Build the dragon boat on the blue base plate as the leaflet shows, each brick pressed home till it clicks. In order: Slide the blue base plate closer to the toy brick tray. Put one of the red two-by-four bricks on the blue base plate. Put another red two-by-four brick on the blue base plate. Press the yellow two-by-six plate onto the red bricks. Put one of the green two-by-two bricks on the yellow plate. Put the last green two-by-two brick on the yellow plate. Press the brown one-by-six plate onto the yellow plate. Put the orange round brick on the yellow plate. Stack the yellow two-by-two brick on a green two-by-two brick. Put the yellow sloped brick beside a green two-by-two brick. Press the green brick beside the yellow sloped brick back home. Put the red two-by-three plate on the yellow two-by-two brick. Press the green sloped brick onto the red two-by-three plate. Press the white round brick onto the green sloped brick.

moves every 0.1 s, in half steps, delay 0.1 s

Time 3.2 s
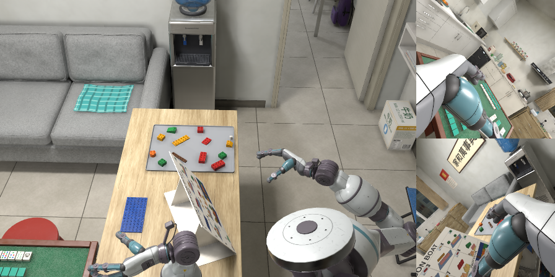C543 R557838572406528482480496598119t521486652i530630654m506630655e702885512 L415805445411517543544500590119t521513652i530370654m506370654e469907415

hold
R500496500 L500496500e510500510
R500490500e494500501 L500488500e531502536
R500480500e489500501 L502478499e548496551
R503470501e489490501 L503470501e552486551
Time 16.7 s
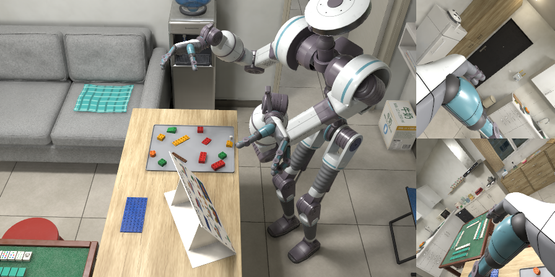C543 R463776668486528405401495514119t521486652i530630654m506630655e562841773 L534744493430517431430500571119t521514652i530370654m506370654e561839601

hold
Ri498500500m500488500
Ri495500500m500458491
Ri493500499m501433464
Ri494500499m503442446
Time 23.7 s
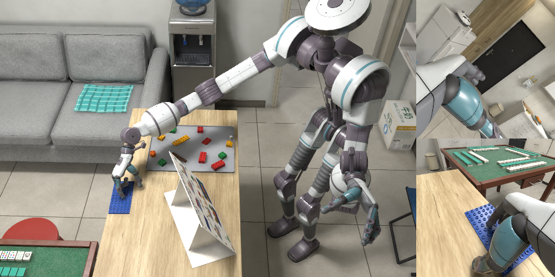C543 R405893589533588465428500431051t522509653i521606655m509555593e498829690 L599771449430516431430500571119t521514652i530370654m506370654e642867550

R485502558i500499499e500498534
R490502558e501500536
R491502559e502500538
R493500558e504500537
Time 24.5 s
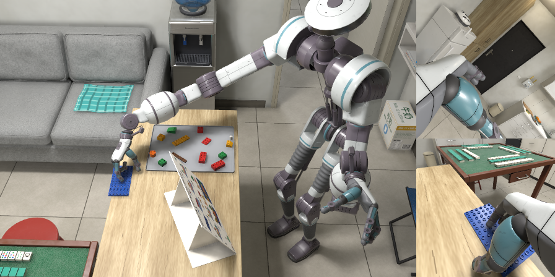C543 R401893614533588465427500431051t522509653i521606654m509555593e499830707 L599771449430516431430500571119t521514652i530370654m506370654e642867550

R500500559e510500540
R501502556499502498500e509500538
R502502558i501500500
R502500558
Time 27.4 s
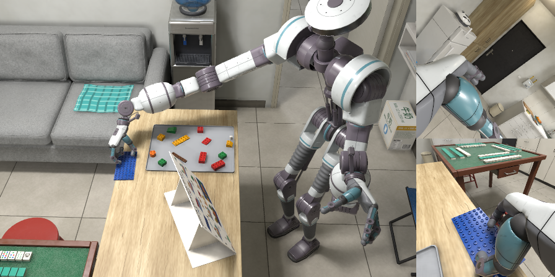C543 R394894636533587465427501432036t523519642i523598643m509554593e498826710 L599771449430516431430500571119t521514652i530370654m506370654e642867550

Rm500501500
hold
hold
R499506498
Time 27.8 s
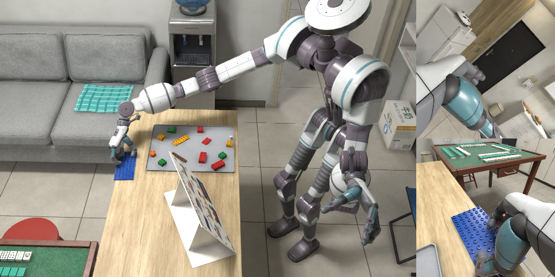C543 R394894636533588465427500432037t523519642i523598643m509555593e498826710 L599771449430516431430500571119t521514652i530370654m506370654e642867550

R500510500
R504506507e502500512
R508502516
R513500525
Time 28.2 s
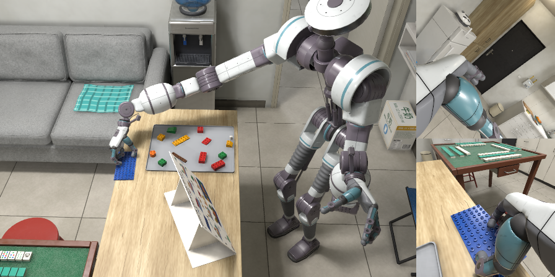C543 R395896637533588465427500432037t523519642i523598643m509555593e498827713 L599771449430516431430500571119t521514652i530370654m506370654e642867550

R517500532
R518500538t499500500
R520500537
R519500535
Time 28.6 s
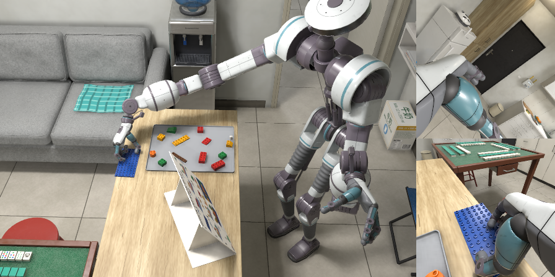C543 R398896645533588465427500432037t523519642i523598643m509555593e502829722 L599771449430516431430500571119t521514652i530370654m506370654e642867550

R517500532
R514500526
R510500519
hold
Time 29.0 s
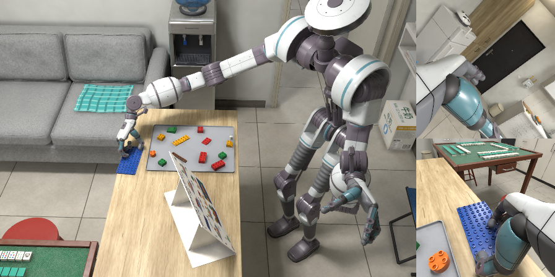C543 R402896651533588465427500432037t522519642i523598643m509555593e505830728 L599771449430516431430500571119t521514652i530370654m506370654e642867550

hold
R500502500
hold
hold
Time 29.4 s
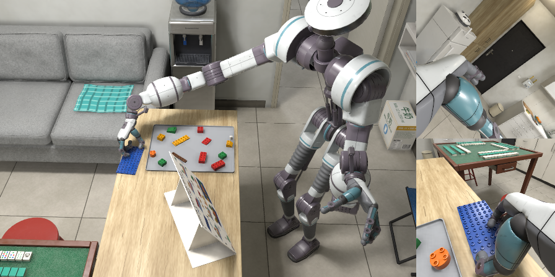C543 R402896651533588465427500432037t522519642i523598643m509555593e505830728 L599771449430516431430500571119t521514652i530370654m506370654e642867550

hold
R506484499
R517470498
R546472498503506501500
R578482497504514503500t501501497i501498497e554500601
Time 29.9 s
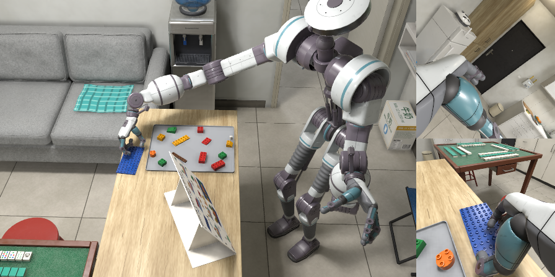C543 R406891651532588465425501433037t522519642i523598643m509555593e509830736 L599771449430516431430500571119t521514652i530370654m506370654e642867550

R596486496506524506500t502505492i502495492
R601486494506530506500i501495493
R606490491507532505500t501504495i501496496
R605490489506532503500t500500501i500499500e555488573
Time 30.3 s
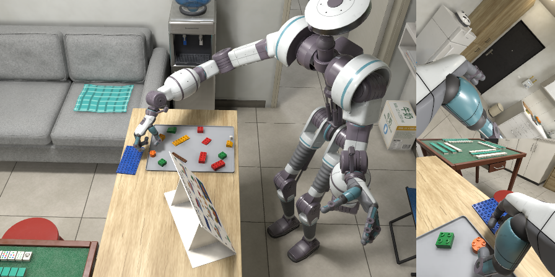C543 R427889650520592465413500451029t524524634i524592635m509555593e522826760 L599771450430516431430500571119t521514652i530370654m506370654e643867550

R604490487506530503500t500504501i501495499m500499497e559506550
R603494488508532502500t500501499i500499499m500499500
R599490490510532502500t500501499i500497499
R599494490512532501500t500503498i500496499m500500498
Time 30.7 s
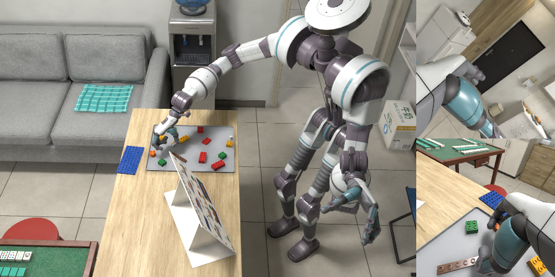C543 R450887648509594467404500473025t524526634i525589635m509554593e536830769 L599771449430516431430500571119t521514652i530370654m506370654e643867550

R599492490513534502500t500500499i500501500m500501500
R599494490512534501500
R599496490512532501500t500498500
R599498490513532500500i500501501
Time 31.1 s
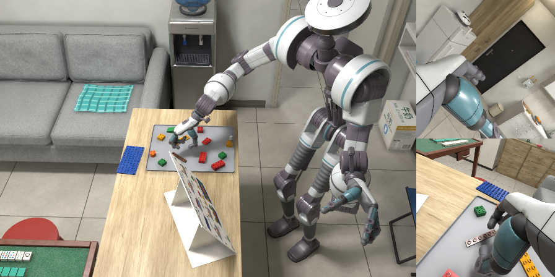C543 R471885646500596473400499498025t524526633i525590634m509555592e550842766 L599771449430516431430500571119t521514652i530370654m506370654e642867550

R594502488512530498500e545556460
R584508487510524497500e537546464
R560518489e529534473
R536524492505504497500e520522482
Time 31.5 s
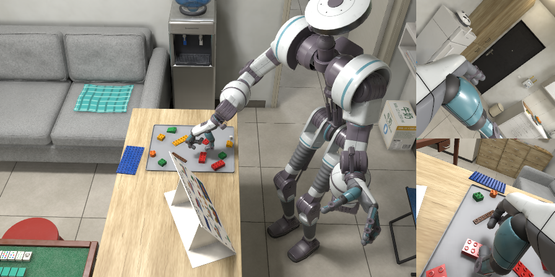C543 R488886644496598478401499515026t524526633i525590635m509555593e559852760 L599771449430516431430500571119t521514652i530370654m506370654e642867550

R516518496e509510491
Re500502496
R500504500 L500502500
hold
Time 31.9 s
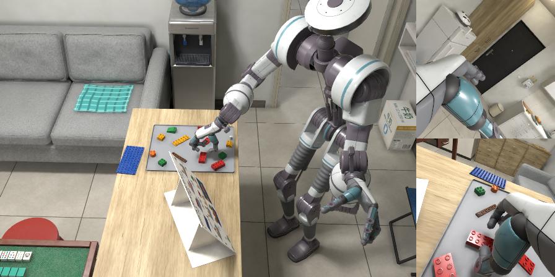C543 R491888644497598480401500516026t524526633i525590635m509555593e560853758 L599771449430516431430500571119t521514652i530370654m506370654e642867550

R500504500
R496516500500502500500
R490528498
R491536496
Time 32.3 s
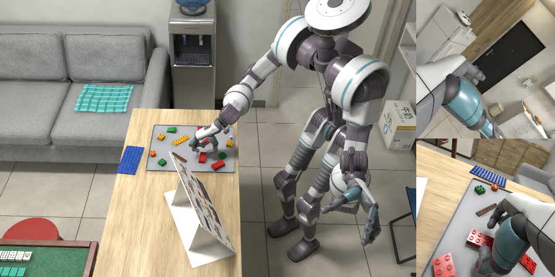C543 R489891643497598480401500517026t524526633i525590635m509555593e561854758 L599771449430516431430500571119t521514652i530370654m506370654e643867550

R494540492t500502500i500498500
R497534495t500505500i500495500e504504495
R498524496i500495500e501502497
R499512498t500504500i501495500
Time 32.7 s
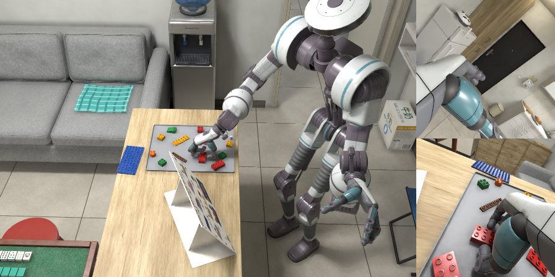C543 R488898642496598480401500517020t524530633i525586635m509555592e562855756 L599771449430516431430500571119t521514652i530370654m506370654e642867550

Ri501495500
Rt500502500i501495500
Rt500501500i500495500
R502502499i500498499
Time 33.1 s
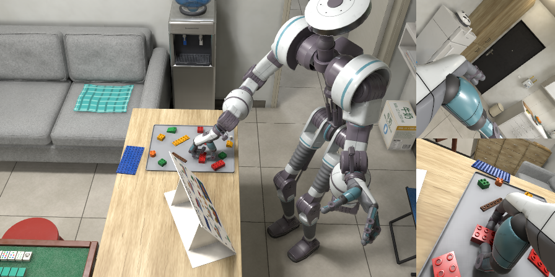C543 R488899642496598480401500517016t524532633i526581636m509555592e562855756 L599771449430516431430500571119t521514652i530370654m506370654e642867550

R502490499t501505498i501494497m500499498
R497474499t501510496i502490495m500500496
R477460499m500500496
R454454495t500504499i501494498m500500496
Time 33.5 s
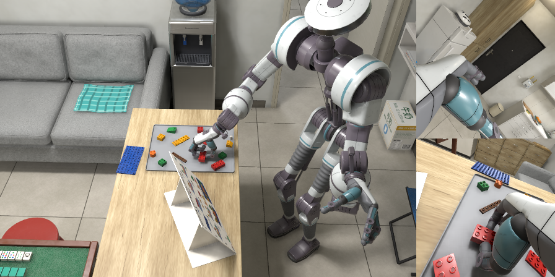C543 R487894642496598480401500517013t525534632i526580635m509555588e560855756 L599771449430516431430500571119t521514652i530370654m506370654e642867550

R427462491t500502499i501496498m500500496e444490480
R408474490m500500496e439488476
R400482490i501495498m500500496e441490470
R398490491t500504498i501493497m500500496
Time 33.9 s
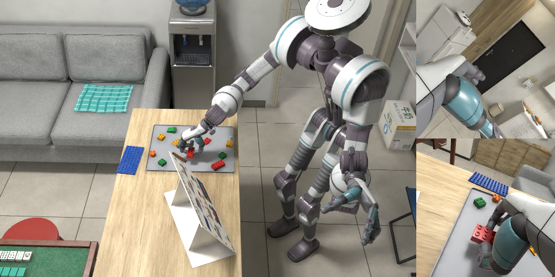C543 R468887640497598480401500516014t525534633i526581635m509555583e548853750 L599771449430516431430500571119t521514652i530370654m506370654e642867550

R400496490t500505498i501492497m500500496
R399498488498498501500t500506498i501491497m500501497
R398500491t500507497i501490496m500501498e450488466
R398500491t501508497i502488495e449486464
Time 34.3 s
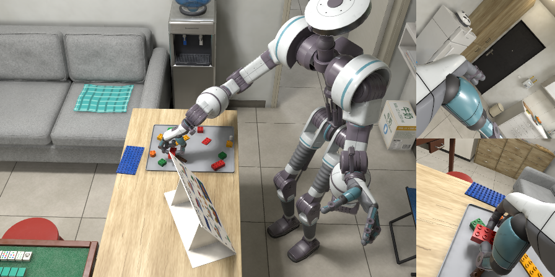C543 R446887638498598480401501515014t525534633i526581635m509555579e536851742 L599771449430516431430500571119t521514652i530370654m506370654e642867550

R398500491e451488458
R400500490t500511496i502486495e453488455
R400502490t500511496e452486453
R397502489
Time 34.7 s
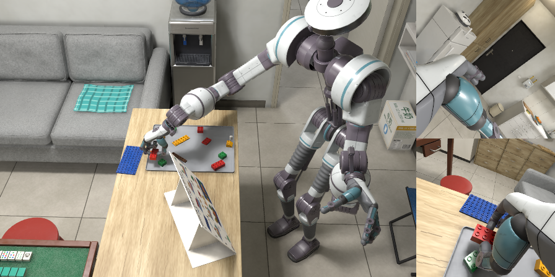C543 R423886636498598479401501515013t524534633i526580636m509556579e525848732 L599771449430516431430500571119t521514652i530370654m506370654e642867550

R400506490501498502500
R401504489
R411508491
R428516493
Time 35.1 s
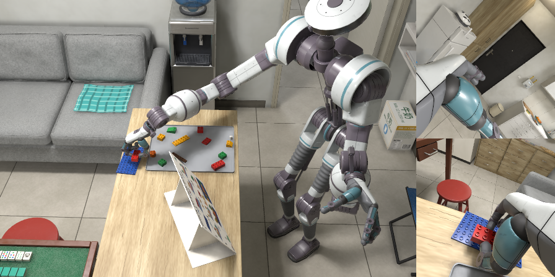C543 R402888633499598480401501514013t524534633i526580636m509556579e515844720 L599771449430516431430500571119t521514652i530370654m506370654e642867550

R455522497
R481526499
R497518499
R500508500t500509497i502488495
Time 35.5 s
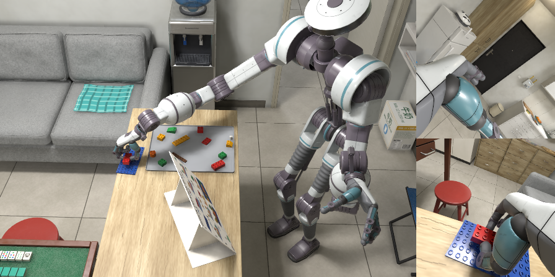C543 R396892633498598480401501514013t524534633i526580636m509556579e513843715 L599771449430516431430500571119t521514652i530370654m506370654e642867550

Rt500505498i501491496m500500499
Rt500504498i501493497
hold
hold
R504508498
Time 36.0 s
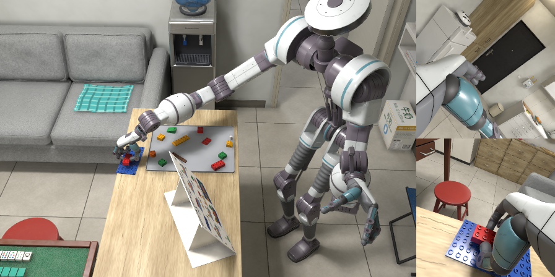C543 R396892633497598480401500514014t524534633i526581636m509556578e513843715 L599771449430516431430500571119t521514652i530370654m506370654e642867550

R505516497501502502500
R505520497
R503516496501502502500
R503512496
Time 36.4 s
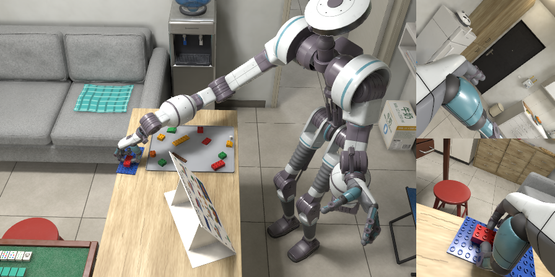C543 R397896632496598480401499516014t524534633i526581636m509556578e514845714 L599771449430516431430500571119t521514652i530370654m506370654e642867550

R502510499
Re497496504
Ri501492497m500500501
Rt501506498i502491496
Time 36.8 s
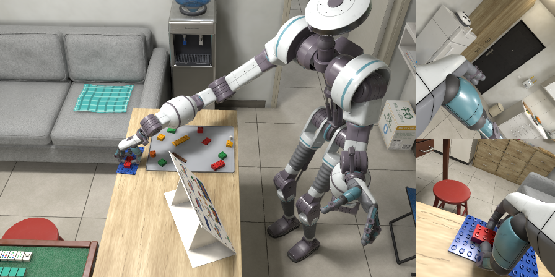C543 R397897632496598481401499516014t524534633i526581636m509556578e514845715 L599771449430516431430500571119t521514652i530370654m506370654e643867550

Rt500504499i501492497
Rt500506498i501491496
R499502498t500504499i501492497
R497502499500498500500
hold
Rt500506498i501491496
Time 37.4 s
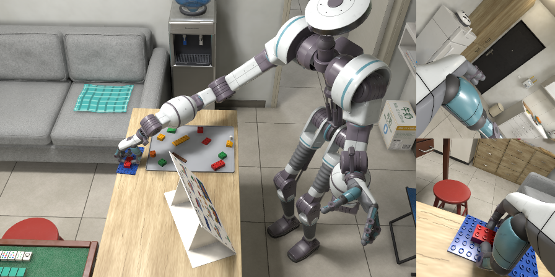C543 R397897632496598480401499515014t524534633i526580635m509556579e514844715 L599771449430516431430500571119t521514652i530370654m506370654e643867550

Rt501507498i502490496
Rt500509497i502488495
Rt501511496i503487494
R499506498i503486494
R499510498
R502514499
R502518499
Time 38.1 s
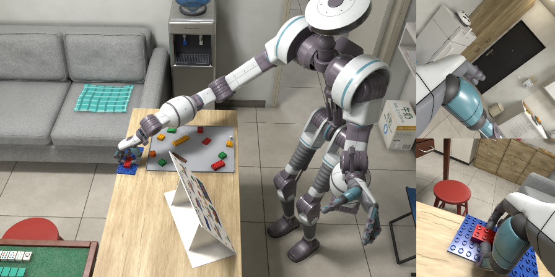C543 R396897632496598480401499515013t525534633i527580635m509556579e514845714 L600771449430516431430500571119t521514652i530370654m506370654e643867550

R502522499
R502524499
hold
hold
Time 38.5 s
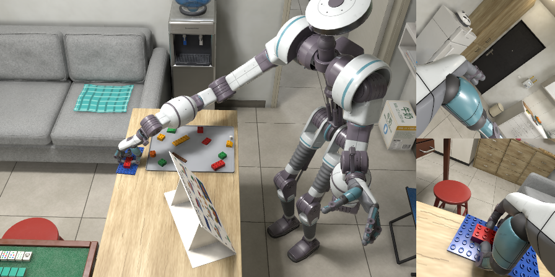C543 R396898632495598480401498515013t525534633i527580635m509556579e514845714 L600771449430516431430500571119t521514652i530370654m506370654e643867550

hold
hold
R502510499
R501504497t500509497i501490496
R501500497t500503499i500496499
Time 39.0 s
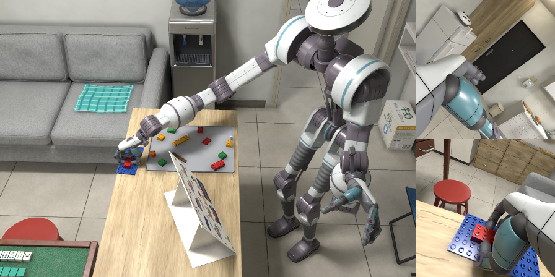C543 R396898632496598480401499515013t525534633i527580635m509556579e514845714 L599771449430516431430500571119t521514652i530370654m506370654e643867550

R502498499t500499500i501500500
R500498500i500501500
Rt500499500
Rt500499499i500501499
Rt500496500i500502499
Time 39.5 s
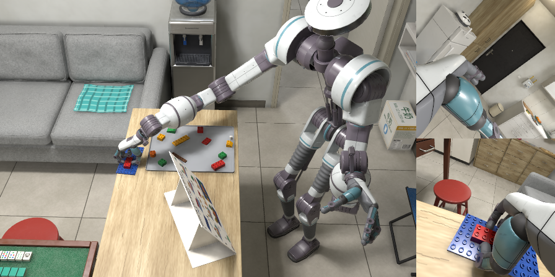C543 R396898632496598480401499515016t525532633i527582635m509556579e514845714 L599771449430516431430500571119t521514652i530370654m506370654e642867550

Rt500494500i499506500m500499504
Ri498506500m500500507
Rt499499500i498503500m500500507
R504488498m500500508
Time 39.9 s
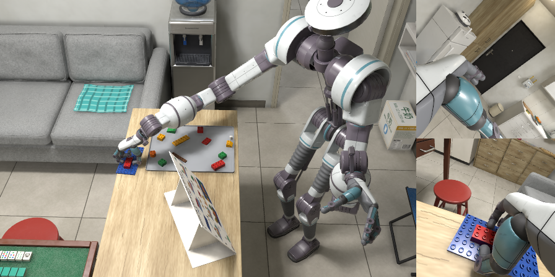C543 R396897632496598480401499515024t525527633i525588635m509555585e514845714 L599771449430516431430500571119t521514652i530370654m506370654e642867550

R508470498m500499506
R532462501500502500500m500499505
R564468502500506500500t500499500i500501500
R589480500500514500500t500498500i500502500e537524535
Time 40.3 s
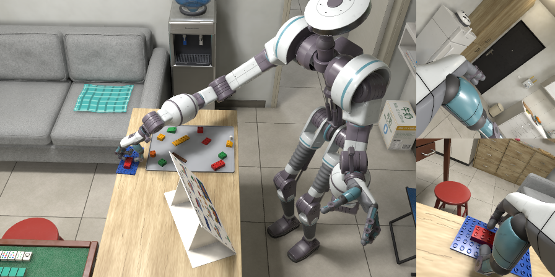C543 R404890632495598480401499517023t524528633i525588635m509554592e517846719 L599771449430516431430500571119t521514652i530370654m506370654e642867550

R600486496499520498500
R605492496501522497500
R605496496501524497500
R605498496502524499500m500500501e548532504
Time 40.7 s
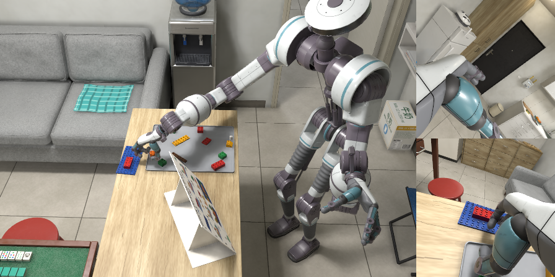C543 R426888631492598481406499533026t524526633i525590635m509554592e528853723 L599771449430516431430500571119t521514652i530370654m506370654e643867550

R606498498502524499500e546530501
R606498498501524497500e547532495
R605500496501524497500e549532490
R605498496501524497500e549532485
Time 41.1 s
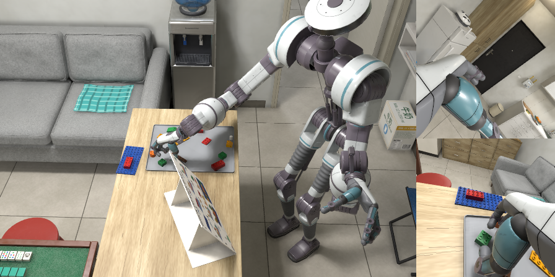C543 R448887631489598482413499549026t524526633i525590635m509554593e539860724 L599771449430516431430500571119t521514652i530370654m506370654e642867550

R605498496503524496500e550530483
R606500498504526498500e552530479
R603498497502526499500e551528477
R606502495501524497500e555530475
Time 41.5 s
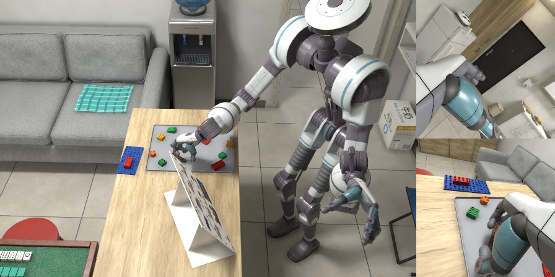C543 R471886631486598484424499565026t524526633i525590635m509554593e550867720 L599771449430516431430500571119t521514652i530370654m506370654e642867550

R605500496501524497500e568534466
R596500496502522499500e607546438
R582500497502518499500e636548418
R577502495502518499500e637538417
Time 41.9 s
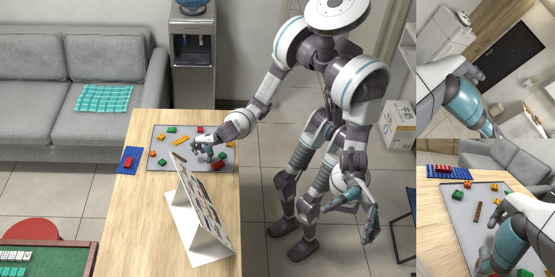C543 R489886631485598486434500575026t524526633i525590635m509554593e565873714 L599771450430516431430500571119t521514652i530370654m506370654e642867550

R580506496502518499500e625522433
R584512496502514499500e613512453
R567518498503510501500e583504476
R542524498
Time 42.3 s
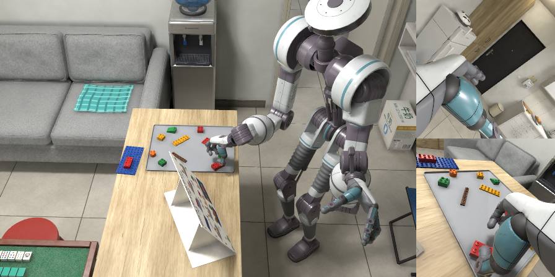C543 R507888630483598488443500582026t524526633i525590635m509554593e596879699 L599771449430516431430500571119t521514652i530370654m506370654e642867550

R519518497
hold
hold
hold
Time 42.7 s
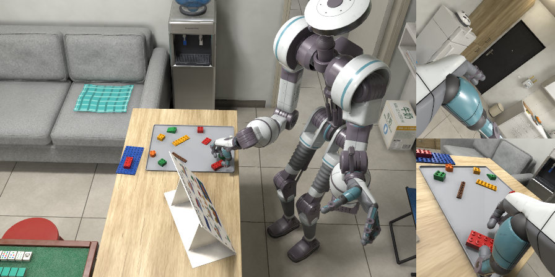C543 R509890630483598489444500583026t524526633i525590635m509554593e599879700 L599771449430516431430500571119t521514652i530370654m506370654e642867550

R497512499499500498500
R496524500
R495530498
R495530498t500502500i500498500
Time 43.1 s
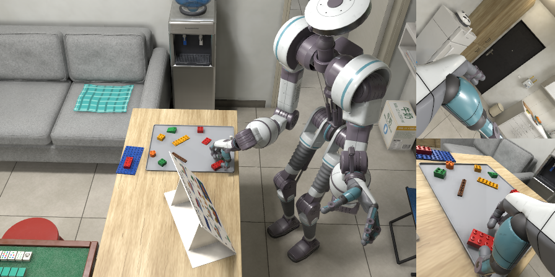C543 R509895629484598489444500583026t524526633i525590635m509554593e600879700 L599771449430516431430500571119t521514652i530370654m506370654e642867550

R496524497t500505500i500495500
R498518496
R499510498t500504500i500495500
Ri500495500
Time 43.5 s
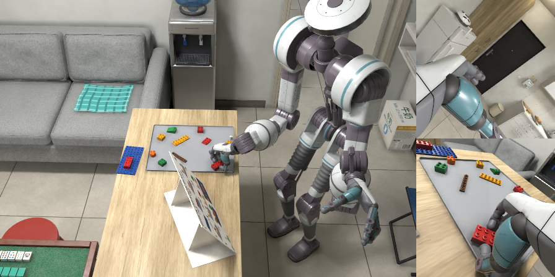C543 R508898629484598489444500583019t524530633i525585635m509554593e600879700 L599771449430516431430500571119t521514652i530370654m506370654e642867550

Rt500502500i500495500
Rt500502500i500495500
R500498500t500499500i500499500
R500488500t501503499i501496498m500500498
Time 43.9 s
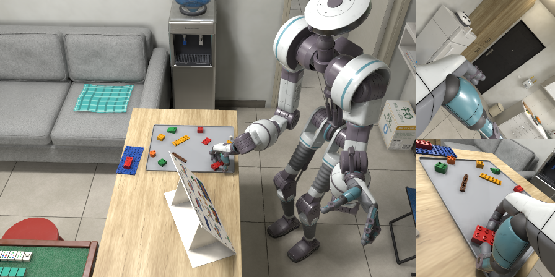C543 R508898629484598489444500583015t524532633i526581636m509554593e600879700 L599771449430516431430500571119t521514652i530370654m506370654e642867550

R496474500t501508497i501492496m500499496e485500497
R480460504500498500500t501512496i502489495e468500495
R459456508502496499500m500500496e453500493
R431462512502490499500t501512496i502488495m500500496e439498501
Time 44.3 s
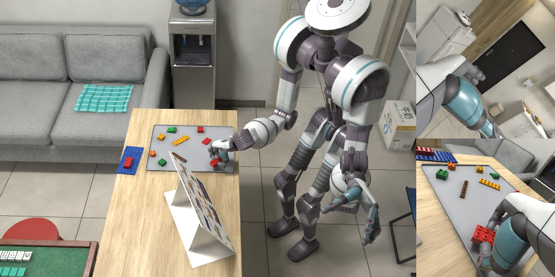C543 R504891630484598489443500582013t524534633i526580635m509553589e594879699 L599771449430516431430500571119t521514652i530370654m506370654e642867550

R413472515500482500500m500500496e431496514
R404484520499478498500i502487495m500500496e429494524
R402490521500476500500m500500496e430492531
R401494519498476501500e433488531
